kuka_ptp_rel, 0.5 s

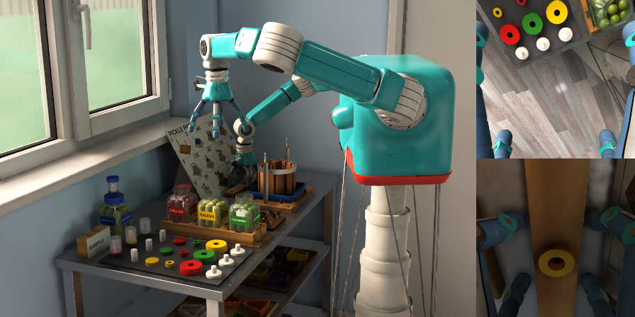R joints 50 71 -80 77 89 -55 87, 434 -506 19, 0 -1 -100, 35 -94 1, 71, tips 0 -42 123, 42 0 123, 0 42 123, -42 0 123. L joints 111 43 -90 86 -65 84 -27, 479 104 369, 0 0 -100, 0 -100 0, 126, tips 0 73 123, 73 0 123, 0 -73 123, -73 0 123. Torso joints 444. Base. Camera 346 1711 732, 5 -96 -27, -100 -5 -1

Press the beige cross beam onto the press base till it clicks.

R: PTP_REL {A1 -0.19, A2 -0.50, A3 -0.01, A4 -0.64, A5 -0.03, A6 0.20, A7 -0.21}
R: GRIP(48.1)
R: SET_thumb({thumb_x 0.0, thumb_y 12.6, thumb_z 0.0})
R: SET_index({index_x -12.3, index_y 0.0, index_z 0.0})
R: SET_middle({middle_x 0.0, middle_y -12.6, middle_z 0.0})
R: SET_ring({ring_x 12.4, ring_y 0.0, ring_z 0.3})
